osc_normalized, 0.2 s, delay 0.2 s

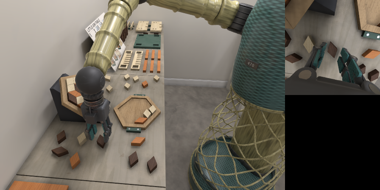R 846 -44 53, 0 0 -100, -83 56 0, 45. Base. Camera 900 472 584, -33 -74 -58, -92 40 0

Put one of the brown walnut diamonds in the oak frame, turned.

[0.001, -0.002, -0.040, 0.000, 0.000, 0.000, 0.19, 0.000, 0.000, 0.000]
